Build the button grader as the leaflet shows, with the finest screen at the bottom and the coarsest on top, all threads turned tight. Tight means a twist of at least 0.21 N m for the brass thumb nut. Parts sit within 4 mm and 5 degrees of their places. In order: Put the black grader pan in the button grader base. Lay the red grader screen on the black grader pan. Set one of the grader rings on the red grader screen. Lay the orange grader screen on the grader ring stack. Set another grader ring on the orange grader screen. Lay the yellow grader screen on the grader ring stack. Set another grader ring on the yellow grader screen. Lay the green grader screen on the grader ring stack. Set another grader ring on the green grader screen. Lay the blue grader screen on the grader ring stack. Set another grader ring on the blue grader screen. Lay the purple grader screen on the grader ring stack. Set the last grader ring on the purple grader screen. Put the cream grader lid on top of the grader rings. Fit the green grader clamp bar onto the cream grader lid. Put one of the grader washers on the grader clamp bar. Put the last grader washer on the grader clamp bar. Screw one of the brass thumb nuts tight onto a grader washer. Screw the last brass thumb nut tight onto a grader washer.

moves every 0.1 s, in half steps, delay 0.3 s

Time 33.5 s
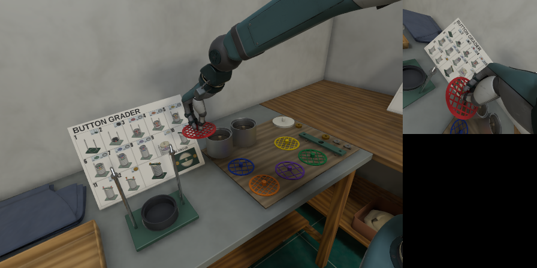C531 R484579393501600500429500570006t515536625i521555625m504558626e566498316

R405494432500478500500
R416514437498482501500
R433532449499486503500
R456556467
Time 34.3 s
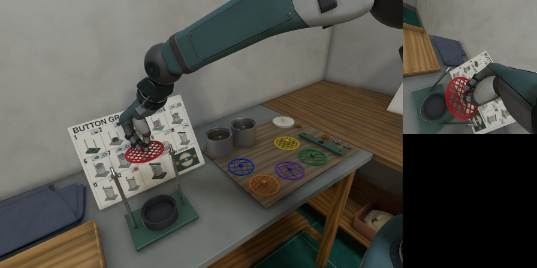C531 R451580370500600500413500549006t515536625i521555625m504558626e551503317

R502616499
R502612499
R500604500
R500582500
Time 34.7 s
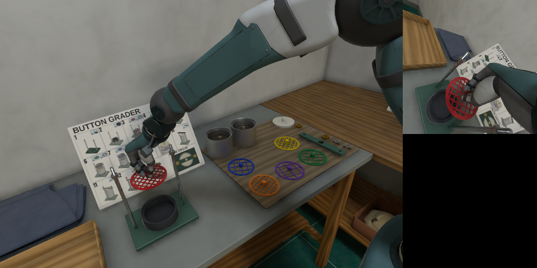C531 R449602369500600500412500548006t515536625i521556625m504557626e544507320

R500554500
R503528501
hold
R500502500
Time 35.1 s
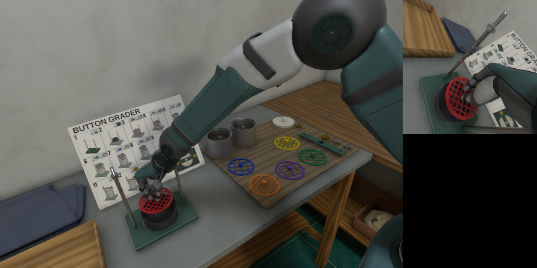C531 R449623368500600500412500548006t515536625i521555625m504558626e536514325

hold
hold
hold
R500502500
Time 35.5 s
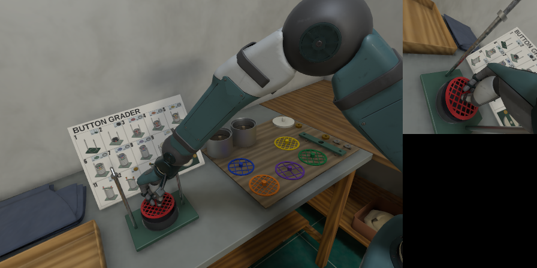C531 R449627369500600500412500548006t515536625i521555625m504557626e534516326

R500506500
R500510500
R500510500
R500510500
R500510500
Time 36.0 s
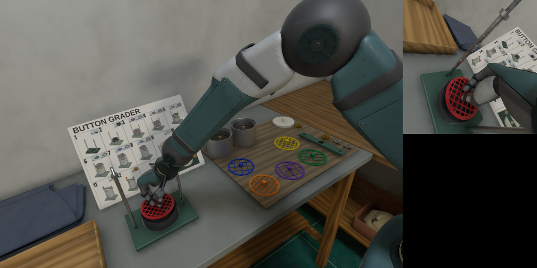C531 R449628368500600500412500548006t515536625i521555625m504557626e534516326

R500512500
R502512499
R502512499
R500510500
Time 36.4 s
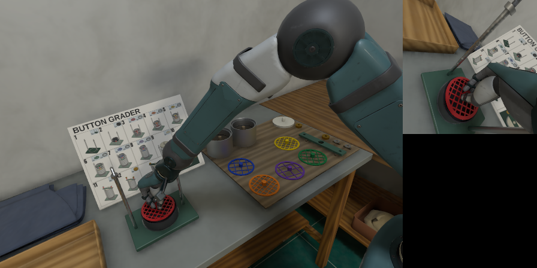C531 R449630368500600500412500548006t515536625i521555625m504557626e533517327

R501508502
hold
hold
hold
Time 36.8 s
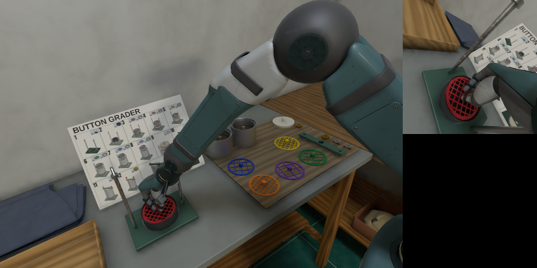C531 R449632368500600500412500548006t515536625i521555625m504557626e532518327

Rt499508498i499497499m501496498
Rt500503499i500499499m500499499
Rt500499500i500501500m500501500
Rt500497500i500503500m500503500
Rt500495500i500505500m500505500
